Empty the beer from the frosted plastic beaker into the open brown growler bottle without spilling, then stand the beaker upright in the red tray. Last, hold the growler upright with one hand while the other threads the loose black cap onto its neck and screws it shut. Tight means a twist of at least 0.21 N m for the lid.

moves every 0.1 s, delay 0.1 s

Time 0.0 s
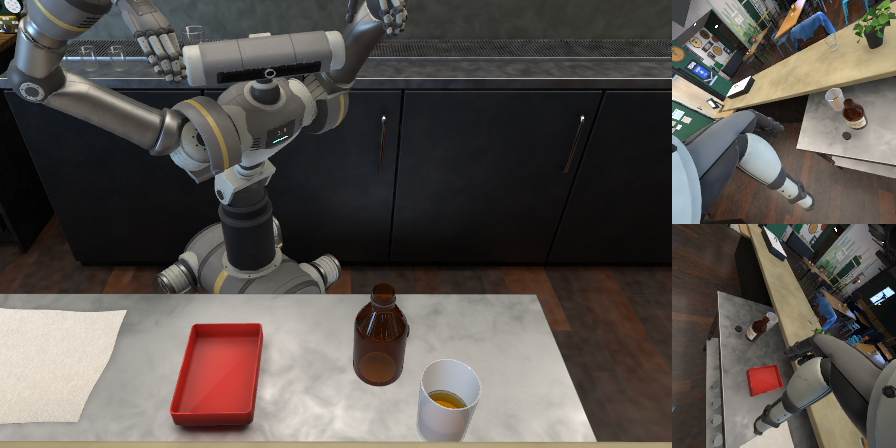C539 R428585465500600500572500430081t513490603i518589604m503590605r489590602l476588586e357599485 L516572483500600500428500569081t513510603i518411604m503411605r489410602l476412586e528579553

hold
R501503499e502503494 L502504498
R504509496501500501500e507511484 L504511496501500501500e508512491
R506517494e512521476 L508522491502500502500e514521486
R506524493501500501500e513529474 L520540479504500504500e522531480
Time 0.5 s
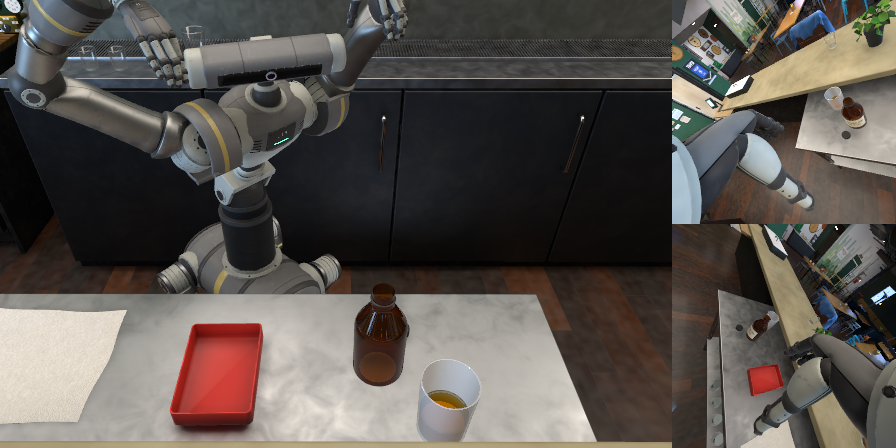C539 R429588464499600501572501430081t513490603i518589604m503590605r489590602l476588586e358601482 L517576482499600501428498570081t513510603i518411604m503411605r489410602l476412586e530582551

R503527496501500501500e511532475 L531555468506500506500e530541473
R501524500e510530479 L531556469507500506500e529542472
R500519501e510526483 L525549475506500506500e523537475
R499517501e510524487 L521544478505500505500e521535478
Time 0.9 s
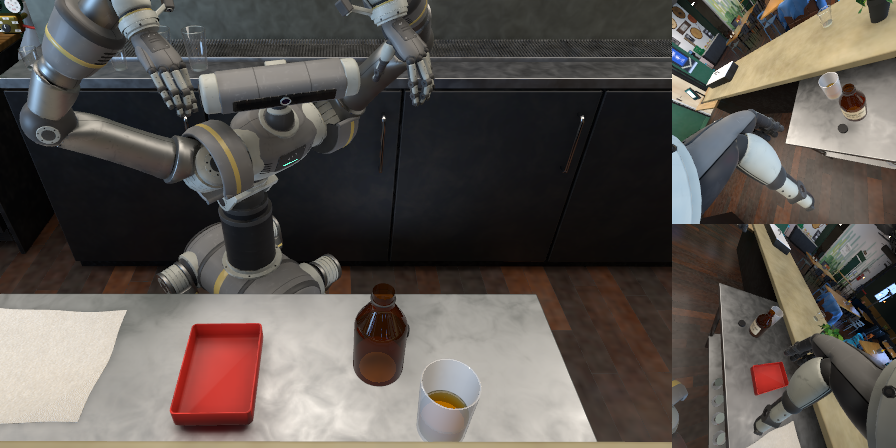C539 R430599462498600502572503430081t513490603i518589604m503590605r489590602l476588586e364614471 L530599470490599510429486569081t513510603i518411604m503411605r489410602l476412586e542598541

R499519501e507524493 L522547477505500505500e521537477
R499519501e505523500 L521548478506500505500e520537478
R498519502e503523506 L520548479506500506500e520538479
R497518504e502523509 L518546481505500505500e518537480
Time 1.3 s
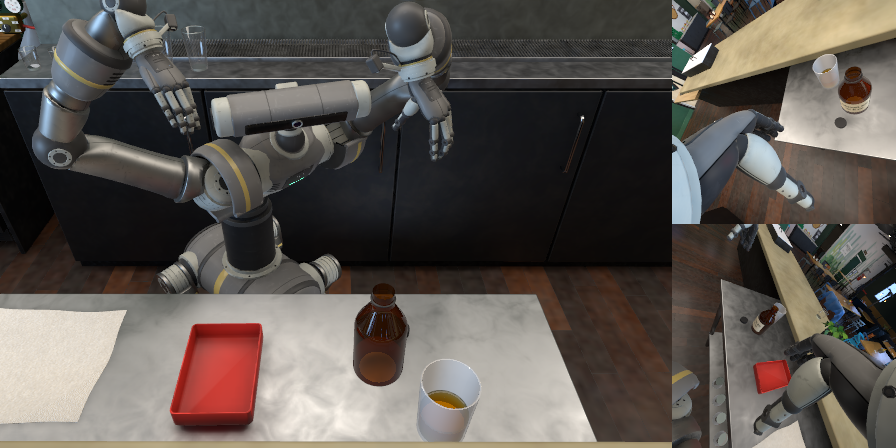C539 R430608462498600502572503430081t513490603i518589604m503590605r489590602l476588586e367625468 L539620460481597518430474567081t513510603i518411604m503411605r489410602l476412586e552615531

R496517504499500499500e502523510 L517544483504500504500e517536482
R496513504e503521510 L513534487504500504500e513531485
R495506505499500499500e502513509 L506518494e506517491
R496501504
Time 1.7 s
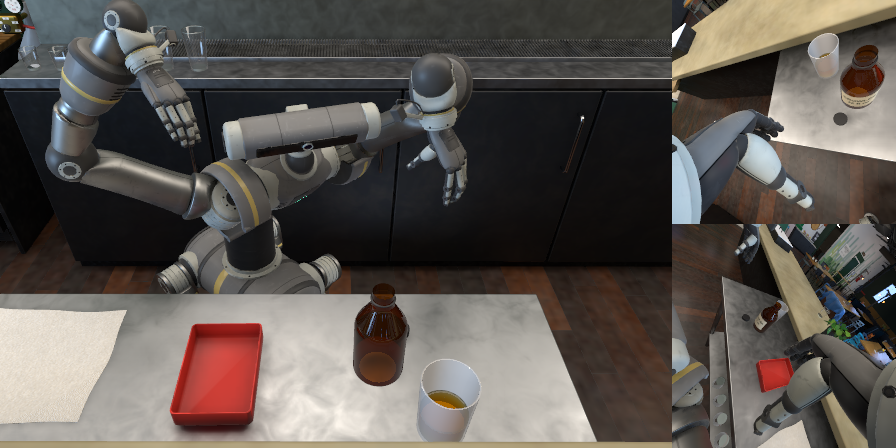C539 R429614464499600501572501430081t513490603i518589604m503590605r489590602l476588586e368635472 L546638454475594525433465565081t513510603i518411604m503411605r489410602l476412586e560631523

R497499503
hold
hold
hold
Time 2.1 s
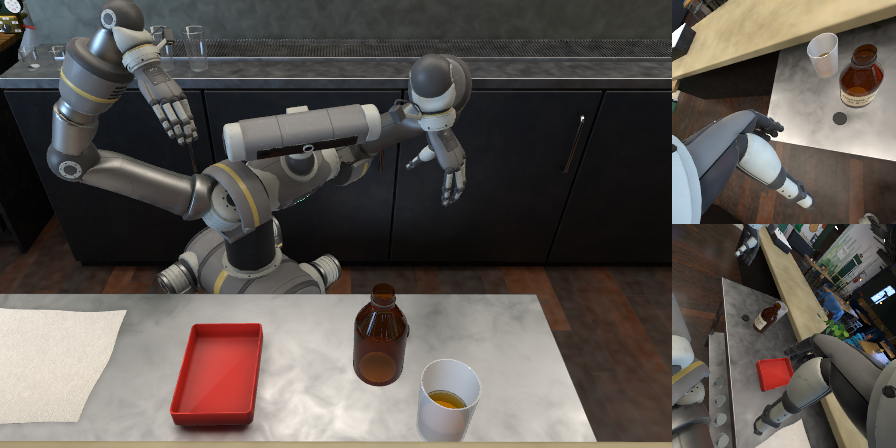C539 R427614465500600500572500430081t513490603i518589604m503590605r489590602l476588586e368636473 L546637454475594524433465565081t513510603i518411604m503411605r489410602l476412586e560631523

Lt500501500i500498500
Lt500507497i500492496m500495498r500498499
Lt500514493i500488493m500490494r500492496l499496497
R501501499 Lt499517489i500483489m500483488r500486492l499491493
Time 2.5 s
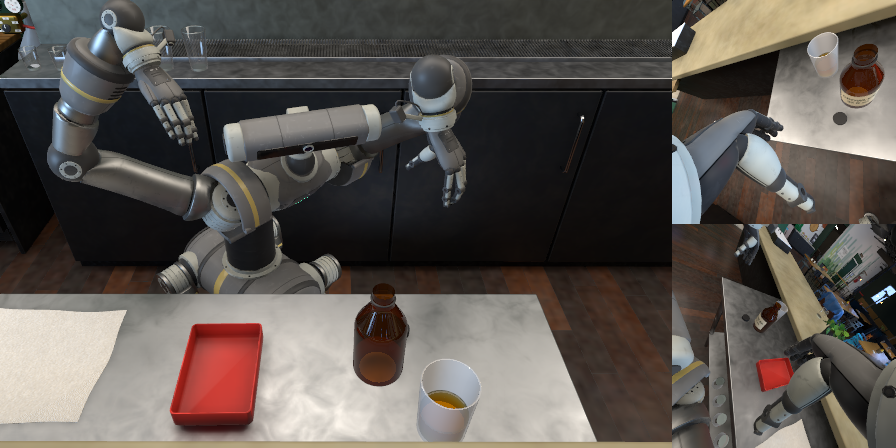C539 R428614465500600500572500430081t513490603i518589604m503590605r489590602l476588586e368636473 L546637454475594524433465565081t513514602i518408603m503408604r489409601l476412586e560632523

Lt500514489i500485489m500487491r500485490l498485486
Lt500507493i500489491m500491493r500491493l499487488
Lt500503496i500494494m500494496r500494495
Lt500501498i500497496r500495496
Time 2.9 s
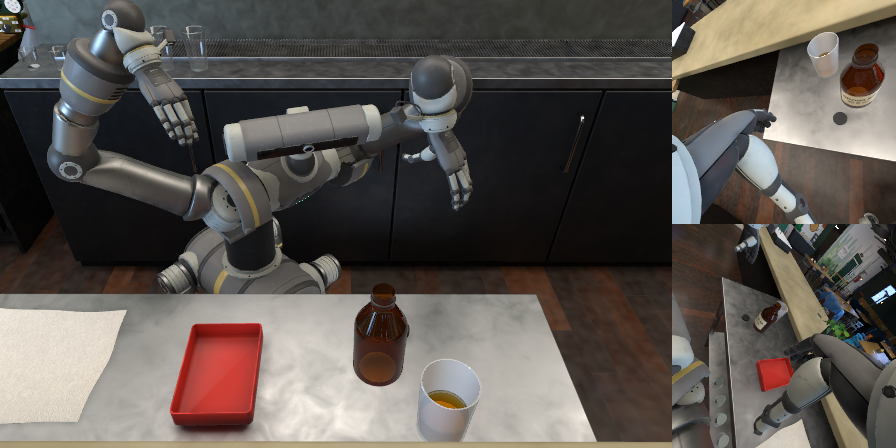C539 R428614465500600500572500430081t513490603i518589604m503590605r489590602l476588586e368636473 L546637454475594524433465565081t512530590i518392592m503392593r489393592l475399575e560632522

Ll499497496
L501501498499500501500r500498498l499497496
L503501494497499502500
L506503488493498505500
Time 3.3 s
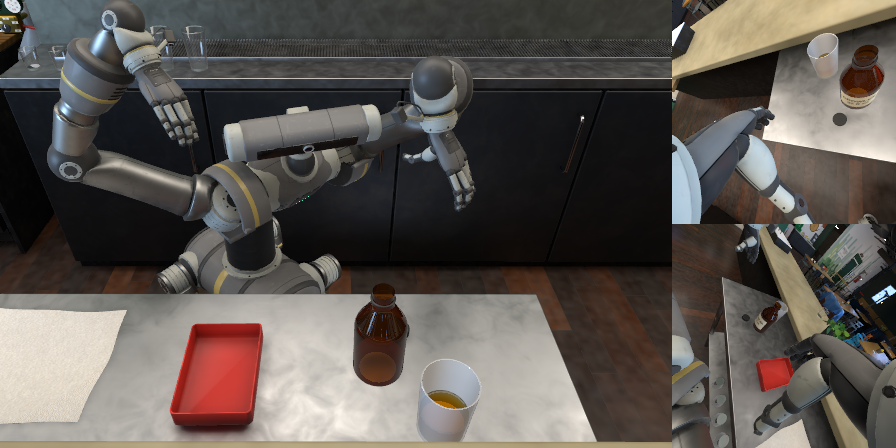C539 R428614465500600500572500430081t513490603i518589604m503590605r489590602l476588586e368636473 L546638453474594523433465565081t513531589i518390589m503389591r489389588l475396572e560632522

L508505482489498508500
L510507478486497509500
L510507475485497510500
L510507475485497510500
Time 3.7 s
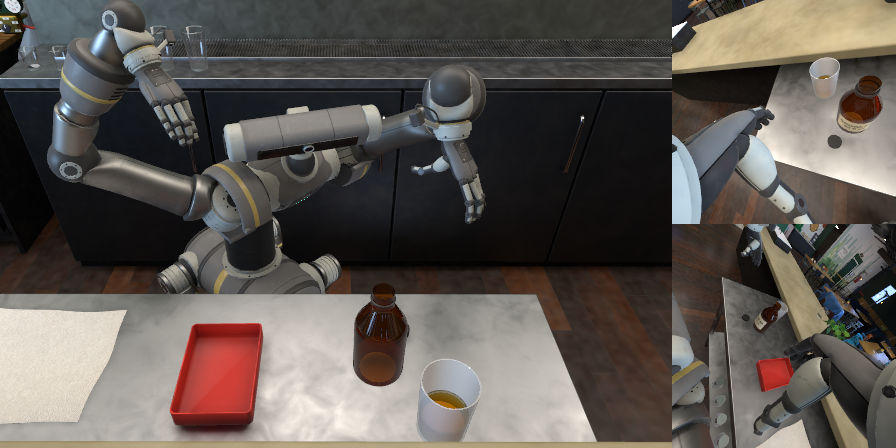C539 R428614465500600500572500430081t513490603i518589604m503590605r489590602l476588586e368636473 L550640444463593505434470569081t513531589i518390589m503389591r489389588l475396571e564636523

L511508475485497510500
L510508475485497510500
L510508475485496510500
L510507476485496510500
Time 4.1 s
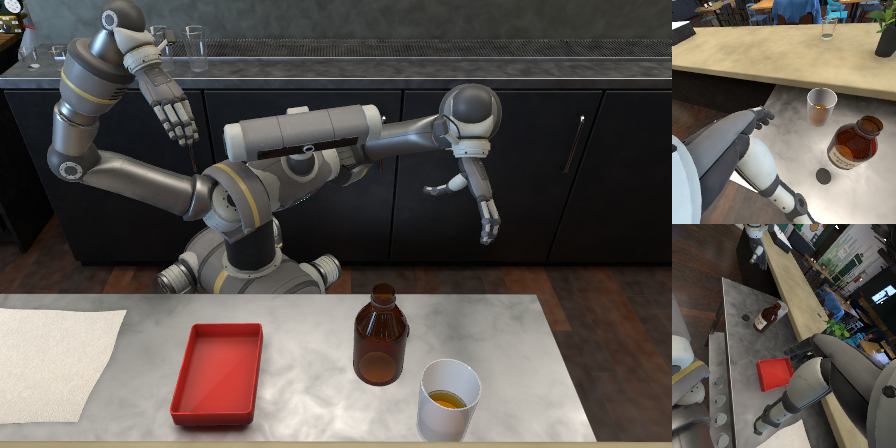C539 R428614465500600500572500430081t513490603i518589604m503590605r489590602l476588586e368636473 L554643432450585482435477572081t513531589i518390589m503389591r489389588l475396571e569645522

L511508476485497510500
L511509475485497510500
L510509475485497511500
L510508475485497511500
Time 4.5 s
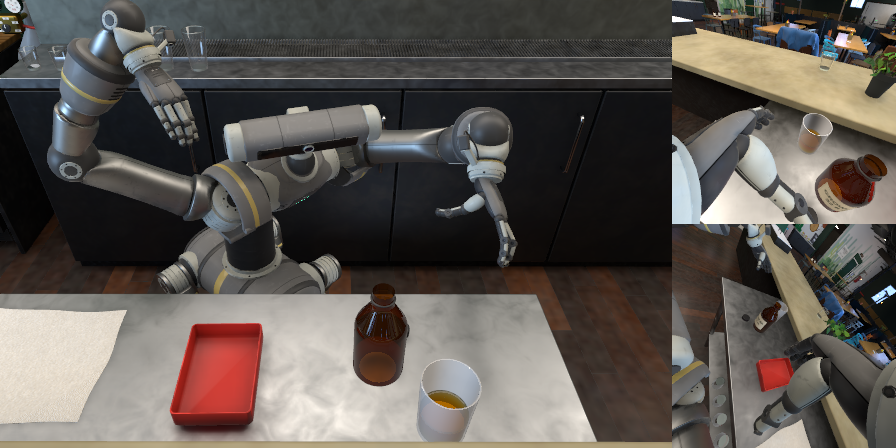C539 R428614465500600500572500430081t513490603i518589604m503590605r489590602l476588586e368636473 L559646421440570461434484573081t513531589i518390589m503389591r489389588l475396571e573654522

L510508475485496510500
L509510474485496510500
L509511474485497510500
L509515473485497510500
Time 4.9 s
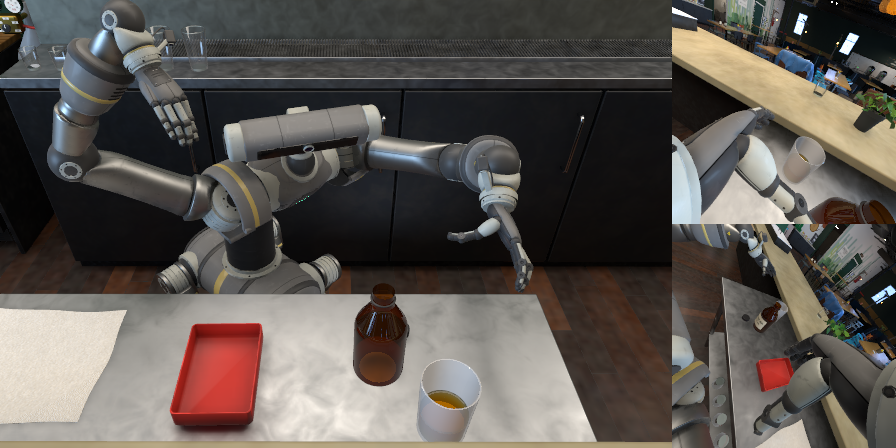C539 R428614465500600500572500430081t513490603i518589604m503590605r489590602l476588586e368636473 L563649409433549444432491573081t513531589i518390589m503389591r489389588l475396571e575665520

L508519473485496510500
L506525473486496510500
L504531475487497509500
L501534478490498507500
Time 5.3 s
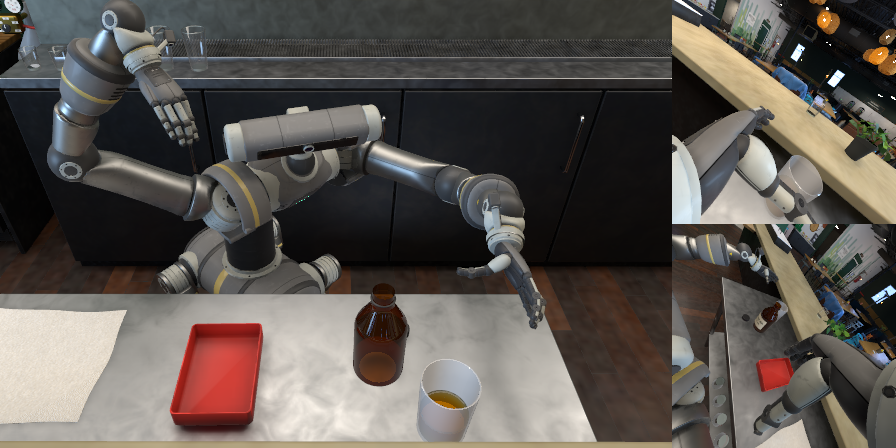C539 R428614465500600500572500430081t513490603i518589604m503590605r489590602l476588586e368636473 L567658397431525432430497571081t513531589i518390589m503389591r489389588l475396571e573678515

L499534483493499504500
L497533488496499503500
L496533492498499502500
L496532494
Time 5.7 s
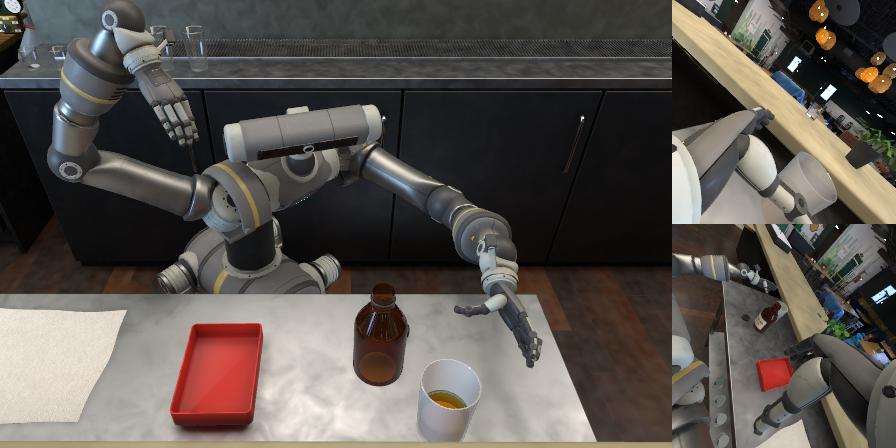C539 R428614465500600500572500430081t513490603i518589604m503590605r489590602l476588586e368636473 L566672390431514429428499570081t513531589i518390589m503389591r489389588l475396571e570691511

L495531495
L496524496
L497516497
L498508499
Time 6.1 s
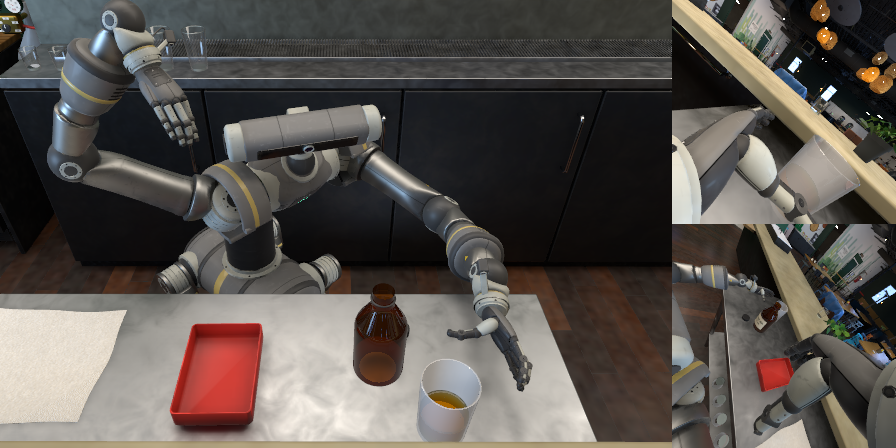C539 R428614465500600500572500430081t513490603i518589604m503590605r489590602l476588586e368636473 L564684388431514429428499570081t513531589i518390589m503389591r489389588l475396571e567698511

L499504500
hold
hold
L500500499t500500501i500500501m500502501r500501501l500500501
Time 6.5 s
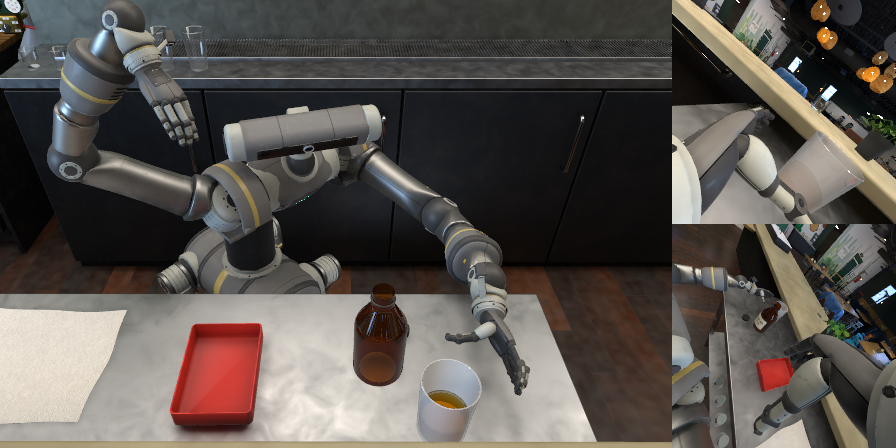C539 R428614465500600500572500430081t513490603i518589604m503590605r489590602l476588586e368636473 L564686388431514429428499570081t513531589i518390589m503389591r489389588l475396571e567700511

L496500496t500497504i500504504m500505504r500504503l501503504
L491500492t500496504i500505504m500506504r500506504
L484501485499500500500t500496503i500506504m500505503r500505504
L478502480t500497502
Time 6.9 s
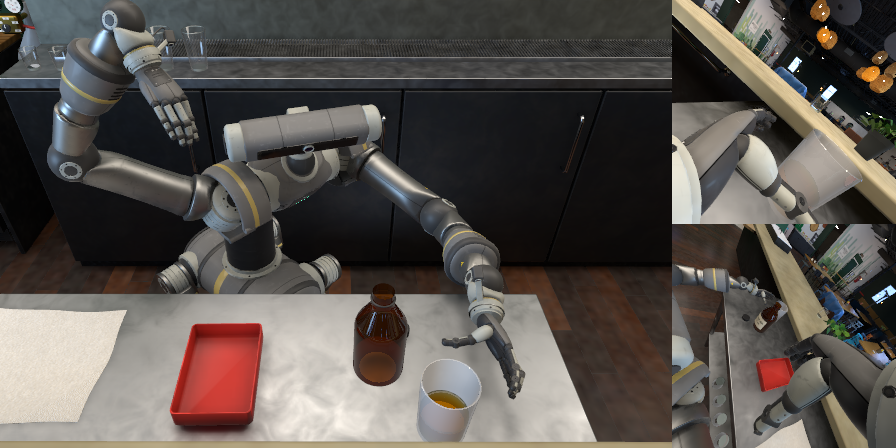C539 R428614465500600500572500430081t513490603i518589604m503590605r489590602l476588586e368636473 L561686385431514429428500570081t513528592i518394593m503394595r489394591l475398574e566699509

L477502479m500501501
L479501480t500500499i500501501
L483501483t500492504i500506503m500504501e484490485
L486501487t500499501i500499500m501500500e489489489
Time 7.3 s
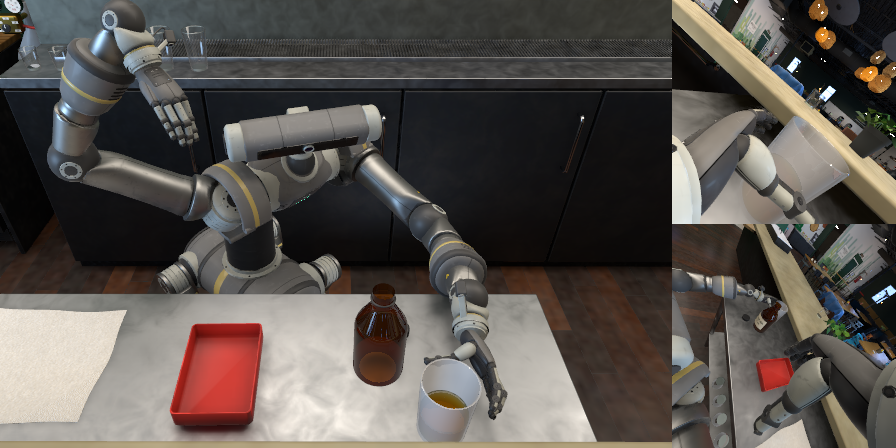C539 R428614465500600500572500430081t513490603i518589604m503590605r489590602l476588586e368636473 L552687376431514429428500570081t513526593i517397595m503396596r489395593l476399575e558697501

L491500492t500495503i500502501m500501501e493491493
L495500495t500490505i500505502m500503501e495494495
L498500497t500503499i500499500m500499500e498497497
Lt500506497i500496498
